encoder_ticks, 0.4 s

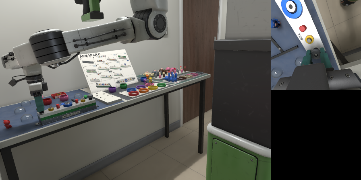R joints -96 82 97 84 -83 -82 109, 650 407 878, 0 0 -100, -99 13 0, 27. Torso joints 407. Base. Camera -297 473 1171, 82 -51 -27, -54 -84 -7
952,2985,3157,3002,1102,1115,3290,27,407,0,0,2048

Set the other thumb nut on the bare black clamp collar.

954,2994,3168,3002,1092,1126,3720,42,407,0,0,2048
